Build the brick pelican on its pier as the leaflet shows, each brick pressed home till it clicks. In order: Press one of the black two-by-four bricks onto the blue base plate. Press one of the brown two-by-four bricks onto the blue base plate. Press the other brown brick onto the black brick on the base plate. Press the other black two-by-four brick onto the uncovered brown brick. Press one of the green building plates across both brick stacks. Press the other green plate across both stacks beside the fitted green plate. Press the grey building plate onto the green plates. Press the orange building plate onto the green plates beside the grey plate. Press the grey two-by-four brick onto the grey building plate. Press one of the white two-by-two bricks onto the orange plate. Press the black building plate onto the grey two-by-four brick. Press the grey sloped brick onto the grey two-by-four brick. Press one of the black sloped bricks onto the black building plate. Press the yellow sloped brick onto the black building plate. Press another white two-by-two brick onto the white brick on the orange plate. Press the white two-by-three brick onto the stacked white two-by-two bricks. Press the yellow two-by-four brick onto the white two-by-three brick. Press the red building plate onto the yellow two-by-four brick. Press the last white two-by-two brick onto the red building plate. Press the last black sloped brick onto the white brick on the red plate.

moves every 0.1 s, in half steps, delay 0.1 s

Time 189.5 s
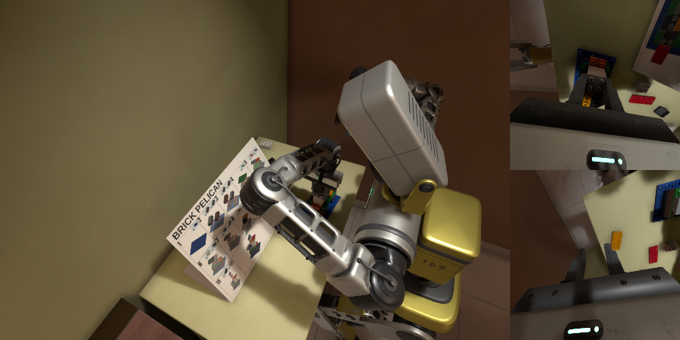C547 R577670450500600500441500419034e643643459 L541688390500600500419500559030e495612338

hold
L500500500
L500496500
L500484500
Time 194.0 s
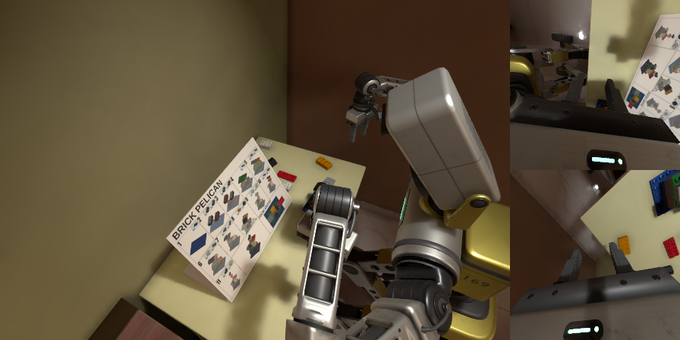C547 R581673445504600495416501446051e649642455 L526652319500600500419500559039e508617252

R423520527490566497500
R425520527488566497500
R427518525488566499500
R427518525490566501500e457500506 Le500500500
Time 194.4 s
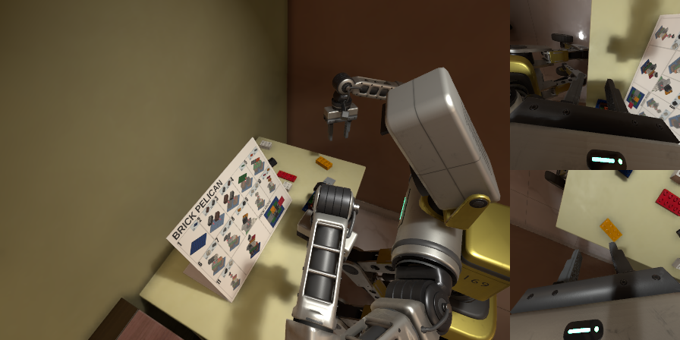C547 R565678451502599484400501492051e635644459 L526652319500600500419500559039e508617252

R427518525490566503500
R427518527489566505500
R429518527489566505500
R429518527491566507500
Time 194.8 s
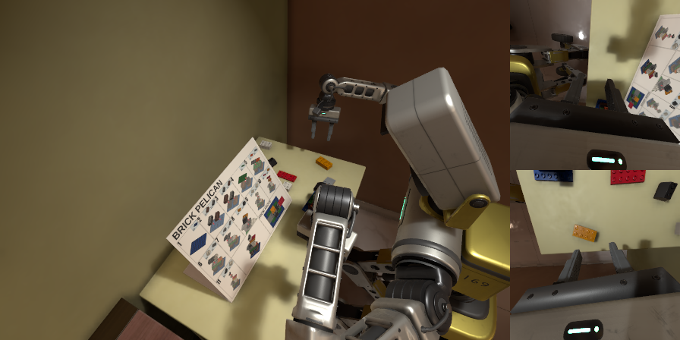C547 R550682456491597478408501540051e625644460 L526652319500600500419500559039e508617252

R427518527491566509500
R427518527493566509500
R427520529493568509500
R427520531495568512500
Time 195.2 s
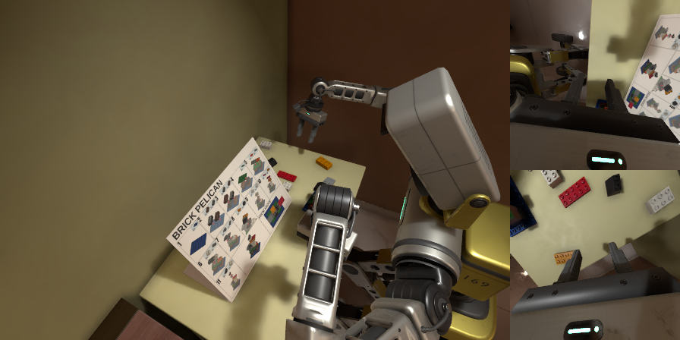C547 R534686462475595480438500578051e619646460 L526652319500600500419500559039e508617252

R425520533495566512500
R425522533497566512500
R424524535499566512500e462502494
R422526537501566512500
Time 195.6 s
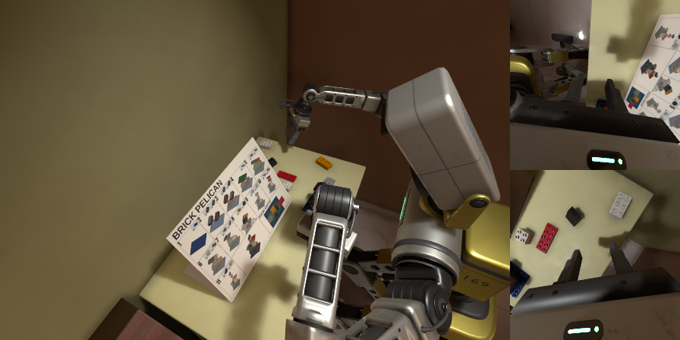C547 R518690469461592492482501598051e611649459 L526652319500600500419500559039e508617252

R422524539501564512500
R428526535503558512500
R437524532503550510500
R452518524503538506500
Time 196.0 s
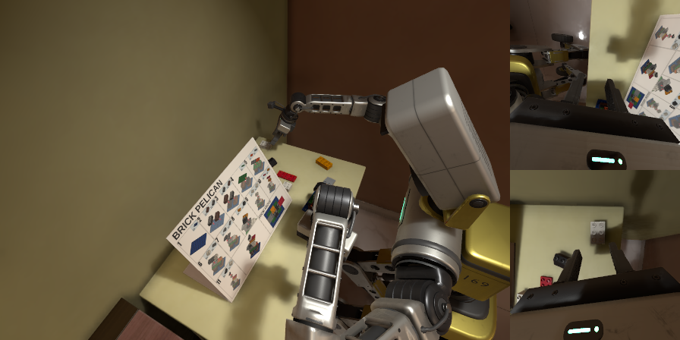C547 R503696477454588512526501597051e600650457 L526652319500600500419500559039e508617252

R466514517504526504500
R483508508
hold
R500500502500500500500
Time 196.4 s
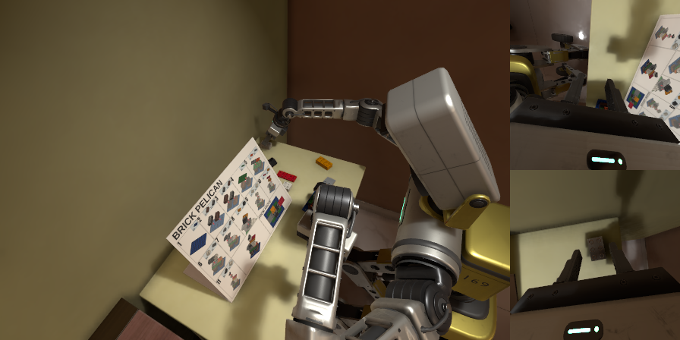C547 R497698480454587520541500591051e592651454 L526652319500600500419500559039e508617252

hold
hold
R500514498
R502530500
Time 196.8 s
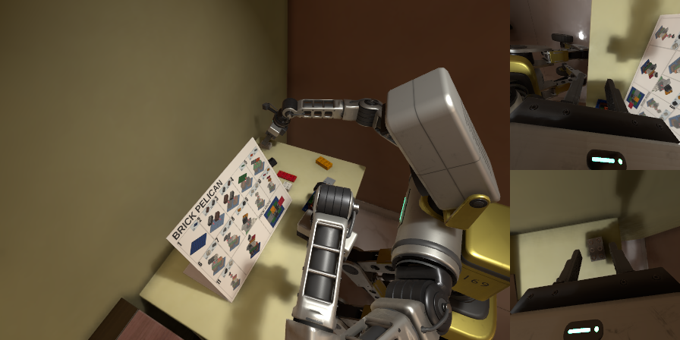C547 R497699480454587520541500591051e592651454 L526652319500600500419500559039e508617252

R502538500
R502532500
R500524500
R500514500
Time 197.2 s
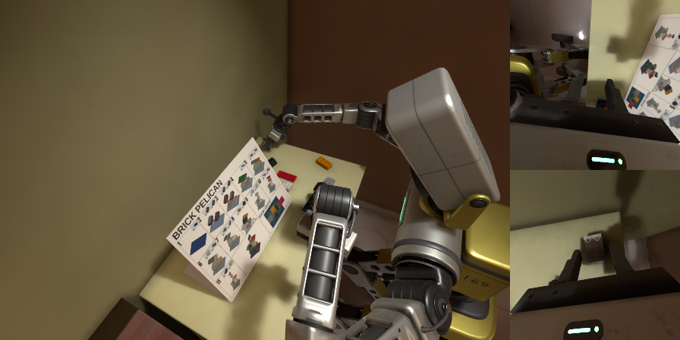C547 R497706480454587520541500591051e592654453 L526652319500600500419500559039e508617252

R500506500
hold
hold
R500500500500500500460
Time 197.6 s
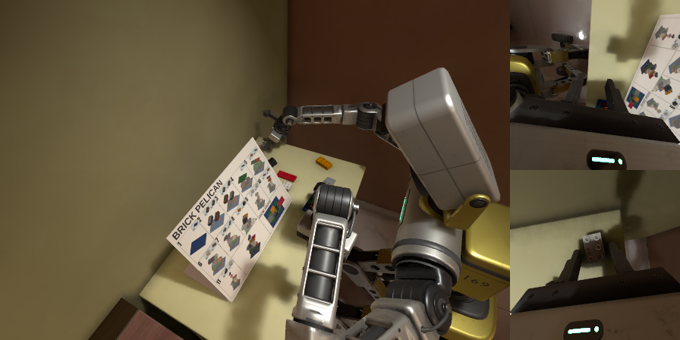C547 R497707480454587520541500591051e592655453 L526652319500600500419500559039e508617252

R500500500500500500460
R500500500500500500464
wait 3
R500486498
R500468498500496500500
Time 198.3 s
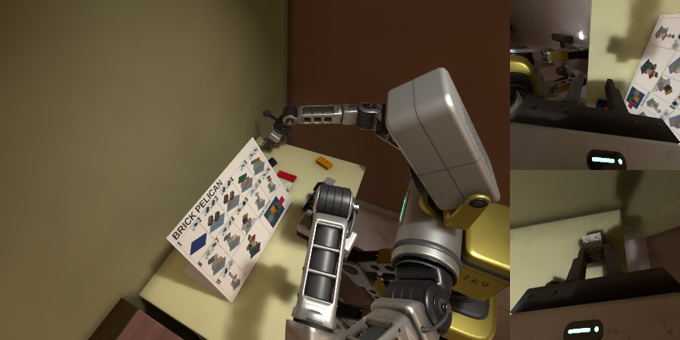C547 R497707480454587520541500591030e592655453 L526652319500600500419500559039e508617252

R503442492502486500500
R506422482500478500500
R513412465500472500500
R521416448500468500500
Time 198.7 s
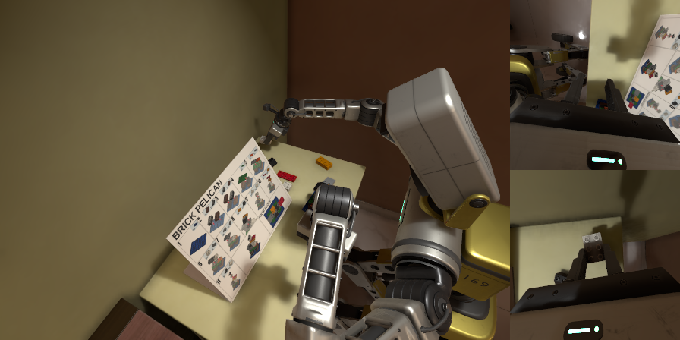C547 R497696478453586516533500595030e594650454 L526652319500600500419500559039e508617252

R531428431500464500500
R536440419498462500500
R541456409498460498500
R543468404500458498500
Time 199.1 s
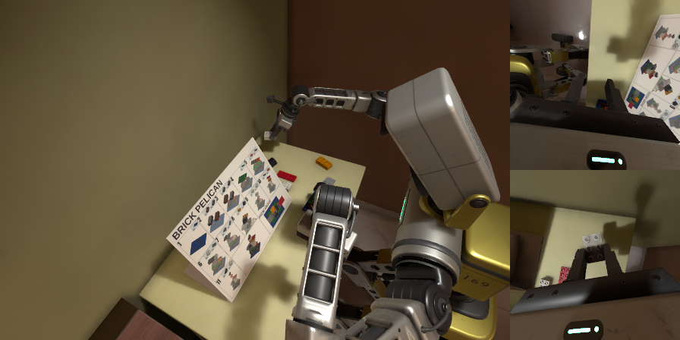C547 R503680464450586504508500600030e602646457 L526652319500600500419500559039e508617252

R546478400500458500500
R548486398498458500500
R548494398498458498500e526498506
R548500398498458498500e520496504
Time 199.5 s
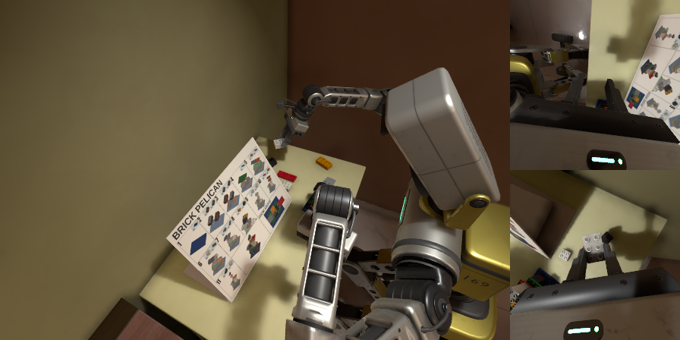C547 R513675444451586490478499597030e610645459 L526652319500600500419500559039e508617252

R548502398498458500500
R548502396498458500500
R548502398500460500500
R548504398500462498500
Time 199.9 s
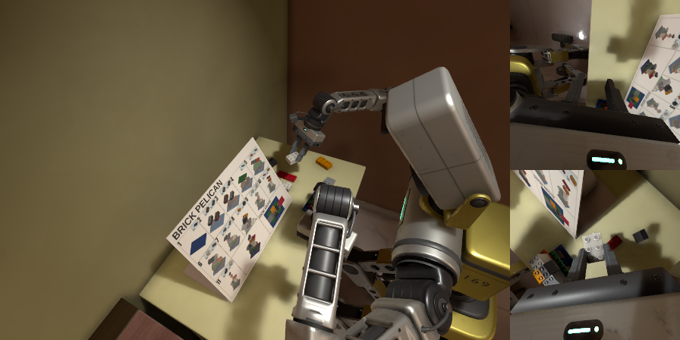C547 R524674422457587475449499586030e613645460 L526652319500600500419500559039e508617252

R550506400498462498500
R548508402498464500500
R542508414500470500500
R537510425500476500500e482496498
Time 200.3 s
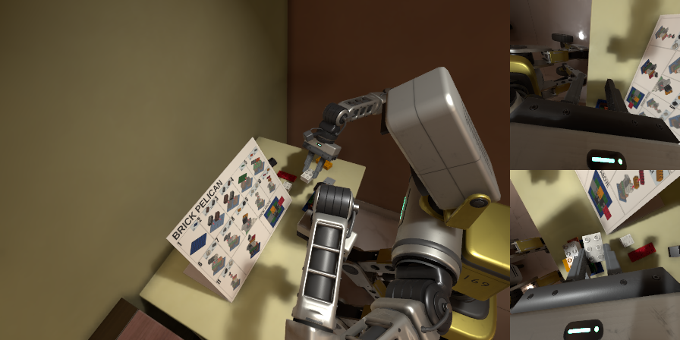C547 R534675401465587464428499569030e611646459 L526652319500600500419500559039e508617252

R525512450498484500500
R515512471498490500500
R505508488
R502504496
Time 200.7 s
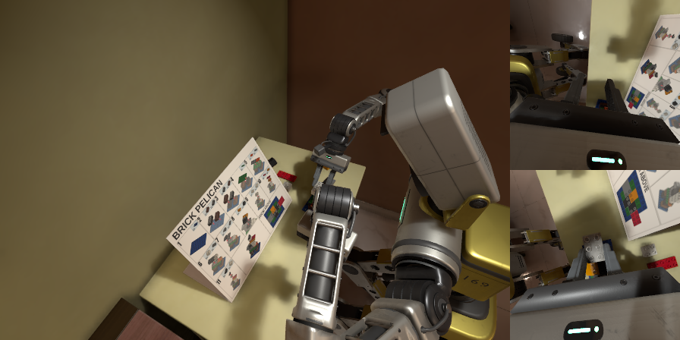C547 R540678389470587460419500559030e609646459 L526652319500600500419500559039e508618252

hold
hold
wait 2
R498500502
hold
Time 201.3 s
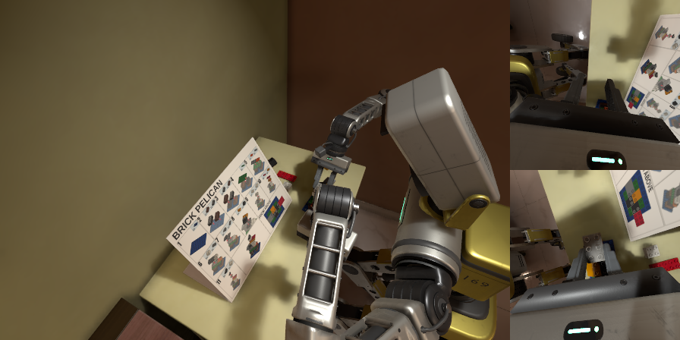C547 R540678389470586460419500559030e608646459 L526652319500600500419500559039e508618252

hold
hold
R500512498
R500522498500498498500
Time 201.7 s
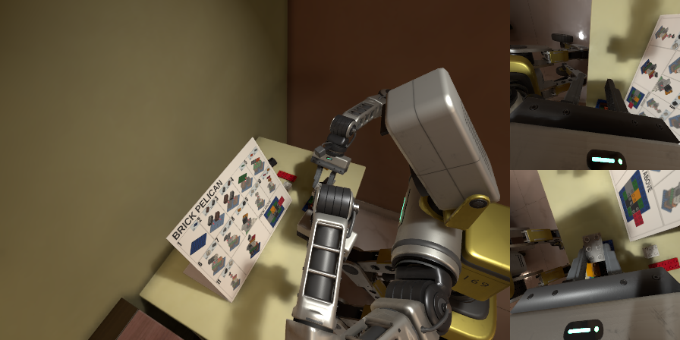C547 R540678389470586460419500559030e608646459 L526652319500600500419500559039e508618252

R502518500
R502508502
R502506502
R500506500
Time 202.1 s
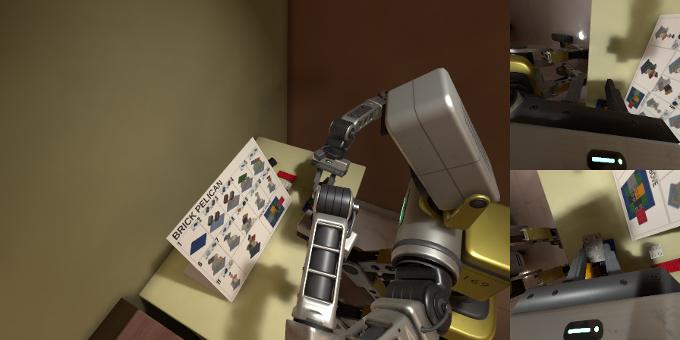C547 R540682389471587459419500558030e609647459 L526652319500600500419500559039e508618252

R500504500
R500502500
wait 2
R500508500
R500514500
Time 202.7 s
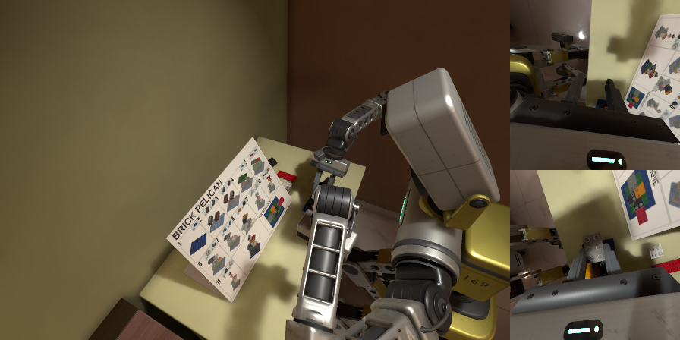C547 R540682389471587459419500558030e609648459 L526652319500600500419500559039e508618252

R500520500
R500522500
R500524500502500496500
R500528500
R500528500500500500500
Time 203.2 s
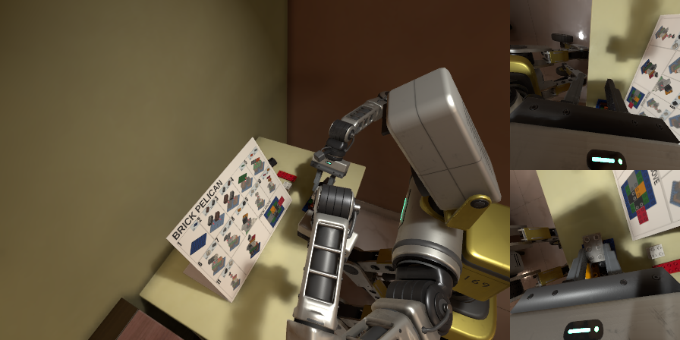C547 R540683389471587459419500558030e609648459 L527652318500600500419500559039e508617252

R500526500500500504500
R500516500502500502500
R500506500502500498500
R500502500502500496500
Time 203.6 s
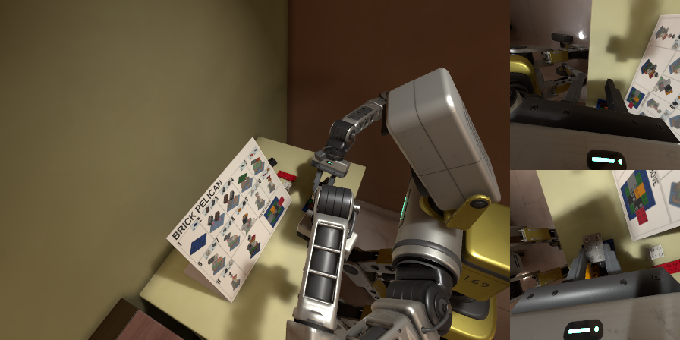C547 R540683389470586459419499558030e610649459 L526652318500600500419500559039e508618252

hold
hold
hold
R500502500500500500510
R500502500500500500509
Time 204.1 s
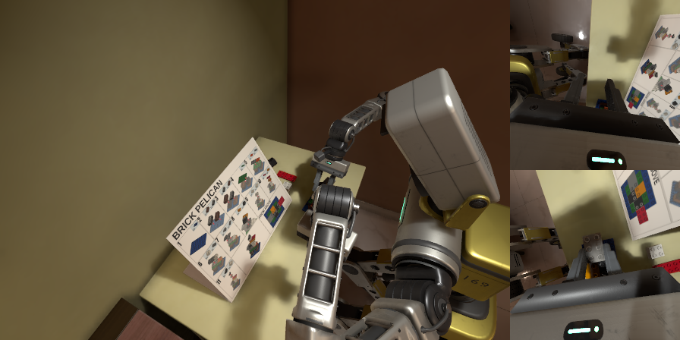C547 R540683389471587459419500558030e609648459 L526652319500600500419500559039e508618252

hold
hold
R500498500
R500486500
R500472502500498500500
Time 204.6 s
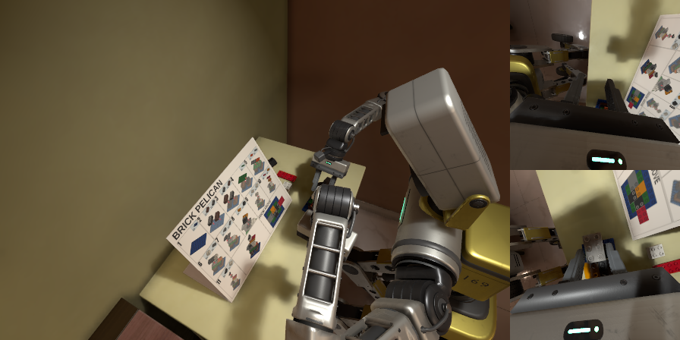C547 R540683389471587459419500558039e609648459 L526652319500600500419500559039e508618252

R503456508502490498500
R508448521507482495500
R515454550513468493500
R523466579517458494512
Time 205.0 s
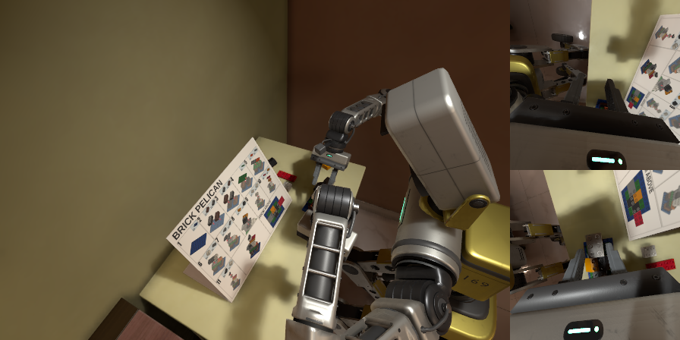C547 R541675391475588459415500553039e608645459 L526652319500600500419500559039e508618252

R529482599519448492500
R530494607521442492500e516488502
R530512607523440494500
R528528605524440498500
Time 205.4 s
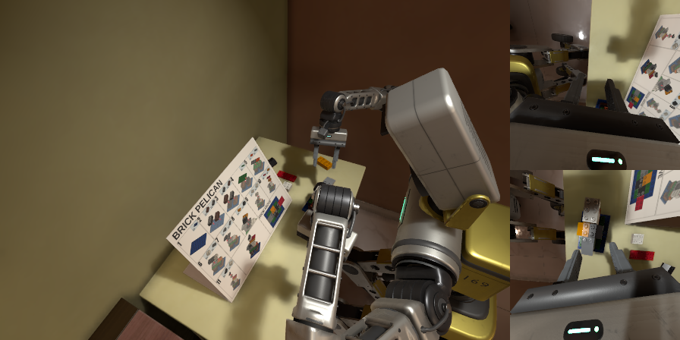C547 R546670410493594466402500519051e611642459 L526652319500600500419500559039e508618252

R527548601526438502500
R523562597526438504500
R520574586526440506500
R515580576523444508500
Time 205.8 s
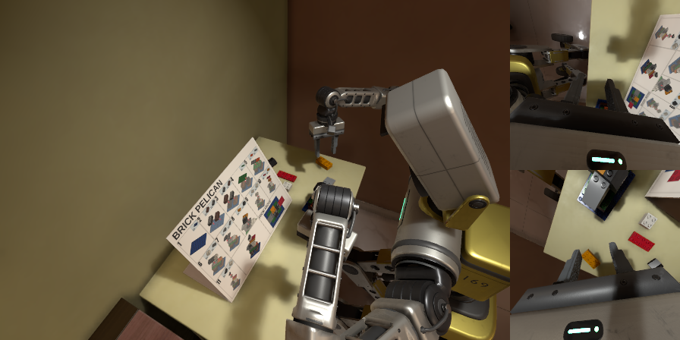C547 R552679432504598482403499475051e616645460 L526652319500600500419500559039e509618252

R512578561519452508500
R508568547513460507500
R505552531510472505500
R502536520508482505500
